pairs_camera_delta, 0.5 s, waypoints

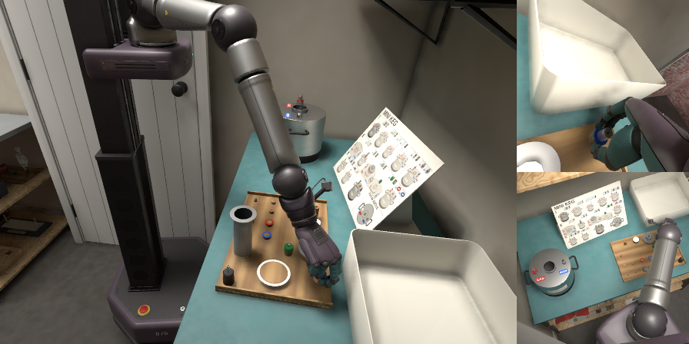R 144 240 714, -4 86 51, 61 42 -67, 21, tips 15 28 124, 24 65 125, 6 64 125, -10 43 56, -22 42 51. Base. Camera 1394, 4 -86 -51

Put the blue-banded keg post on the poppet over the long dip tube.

position x=+8 y=-171 z=+119 rotation rx=+0.4 ry=-9.9 rz=-6.0 grip=-15 thumb thumb_x=+2 thumb_y=+22 thumb_z=-7 index index_x=-2 index_y=-12 index_z=-4 middle middle_x=-1 middle_y=-9 middle_z=-4 ring ring_x=+0 ring_y=+0 ring_z=+0 little little_x=+0 little_y=+0 little_z=+0 | base forward=+0 left=+0 turn_left=+0.0
